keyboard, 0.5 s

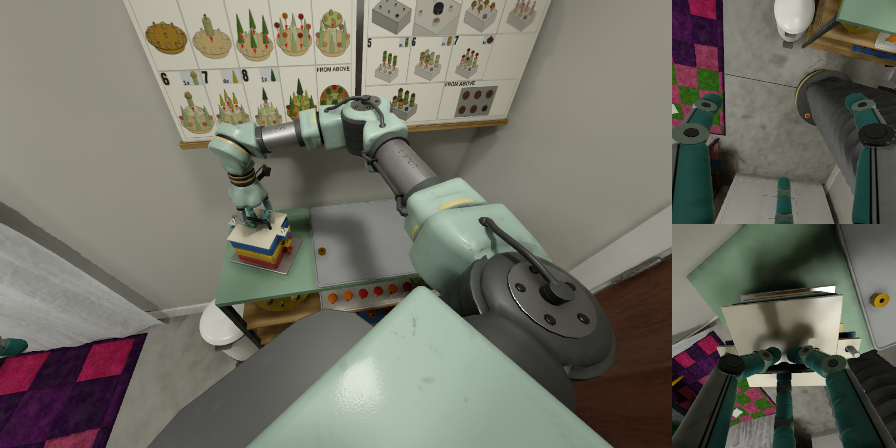R -230 479 442, -6 100 3, 63 6 -77, 9, tips 0 -12 146, 11 6 146, -10 6 147. L -439 298 5, 0 100 0, 64 0 77, 142, tips 0 82 147, 71 -41 147, -71 -41 147. Base. Head -39 48. Camera 634, 0 75 67, 100 0 0

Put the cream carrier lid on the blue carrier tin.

R> d2 f2 w6 x1
